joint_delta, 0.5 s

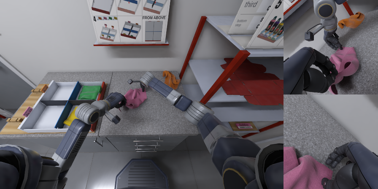R joints 5 56 -64 54 22 -59 45, 649 -8 19, 1 0 -100, 100 8 1, 30, tips 15 24 124, 24 69 125, 6 70 126, -10 40 66, -21 39 60. L joints 88 24 -103 123 27 -60 -1, 443 115 106, 27 -14 -95, -84 45 -31, 0, tips 16 -48 121, 24 -54 124, 6 -51 122, -10 -43 56, -22 -42 51. Torso joints 650. Base. Head 0 52. Camera 109 1 634, 61 0 -79, 0 -100 0

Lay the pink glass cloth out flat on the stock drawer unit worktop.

R497498500491499507500499t500500500i500499500m500500500r501500500l500500500 L500500501500500500500500t501491496i498507497m500503499r500500500l501500500 B500500500
